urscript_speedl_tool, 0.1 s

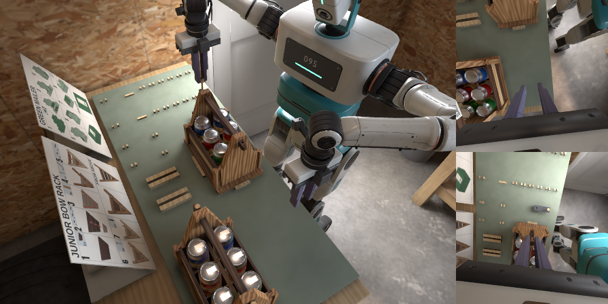R -89 680 861, -1 100 0, 87 1 50, 13. L 191 726 429, 0 100 0, 87 0 50, 32. Base. Camera 967, 0 78 62, 100 0 0

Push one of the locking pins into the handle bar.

speedl(in_tool([0.006, 0.005, 0.016, 0.00, 0.00, 0.00]), a=5) # right
rq_move(241) # right
speedl(in_tool([0.000, 0.000, 0.000, 0.00, 0.00, 0.00]), a=5) # left
rq_move(191) # left
set_base([0.000, 0.000, 0.00])
